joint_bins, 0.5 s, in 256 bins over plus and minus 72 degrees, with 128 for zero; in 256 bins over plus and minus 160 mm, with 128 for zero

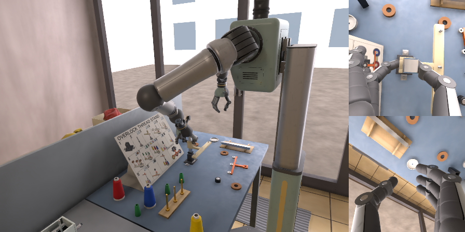R joints 72 71 -93 135 -79 -19 110, 324 -301 248, 0 1 -100, 74 68 0, 34, tips 0 -27 145, 23 25 146, 0 25 146, -23 25 146. L joints 59 37 -101 103 -36 -11 142, 397 0 131, -2 -55 -84, -100 0 2, 21, tips 0 20 144, 23 -79 145, 0 -19 146, -23 -79 145. Torso joints 925. Base. Camera -169 1039 701, 51 -80 -33, -85 -52 -5

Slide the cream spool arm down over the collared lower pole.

128 128 128 128 128 128 128 68 128 128 128 128 128 128 128 128 128 128 128 128 124 126 127 121 132 129 123 13 128 128 128 128 128 128 128 128 128 128 128 128 128 128 128 128
